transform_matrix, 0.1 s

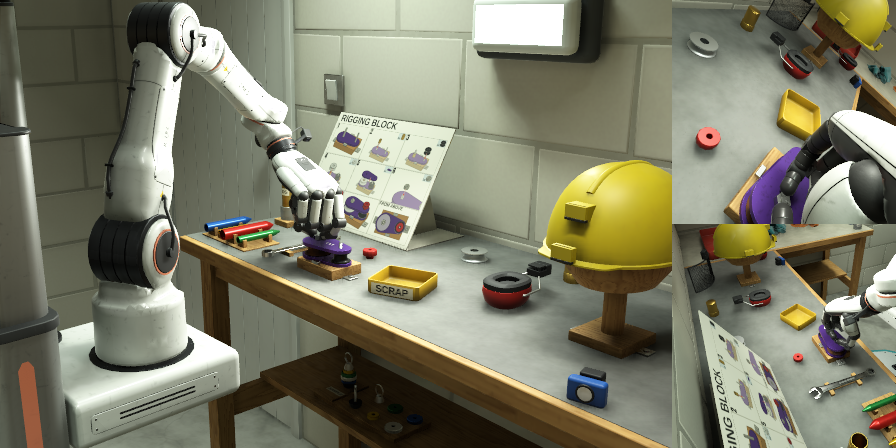R 535 103 59, -1 0 -100, 10 -99 0, 2, tips 24 49 154, 26 82 157, 9 65 89, -15 61 80, -31 60 72. Base. Camera -511 -1127 533, 64 72 -26, 74 -67 -1
matrix: 0.995 0.103 -0.008 0.535 0.103 -0.995 0.000 0.103 -0.008 -0.001 -1.000 0.059; gripper: 0.002; thumb: 0.024 0.049 0.154; index: 0.026 0.082 0.157; middle: 0.009 0.065 0.089; ring: -0.015 0.061 0.080; little: -0.031 0.060 0.072
base: 0.000 0.000 0.000

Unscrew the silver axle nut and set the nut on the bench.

matrix: 0.853 0.521 -0.008 0.534 0.521 -0.853 -0.004 0.102 -0.009 0.000 -1.000 0.059; gripper: 0.000; thumb: 0.025 0.056 0.151; index: 0.028 0.074 0.152; ring: -0.015 0.060 0.080
